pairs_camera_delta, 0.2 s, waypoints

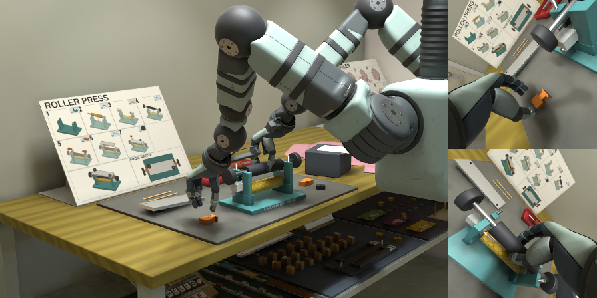R 100 42 1587, 1 98 22, -67 -15 73, 24, tips 12 22 104, 19 58 105, 6 58 105, -9 36 47. L -44 129 1442, 2 98 21, 72 13 -68, 36, tips 12 -15 104, 20 -64 105, 5 -63 105, -8 -34 55. Base. Camera 493, -2 -98 -22

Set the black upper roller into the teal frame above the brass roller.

R: position x=+0 y=+14 z=+3 grip=-14 thumb thumb_x=+2 thumb_y=+24 thumb_z=-9 index index_x=-1 index_y=-13 index_z=-4 middle middle_x=+0 middle_y=-12 middle_z=-5 ring ring_x=+0 ring_y=+0 ring_z=+0 | L: position x=+0 y=+0 z=+1 rotation rx=+0.6 ry=+0.5 rz=-0.3 grip=+1 thumb thumb_x=+0 thumb_y=+0 thumb_z=+0 index index_x=+0 index_y=-1 index_z=+0 middle middle_x=+0 middle_y=+0 middle_z=+0 ring ring_x=+0 ring_y=+0 ring_z=+0 | base forward=+0 left=+0 turn_left=+0.0
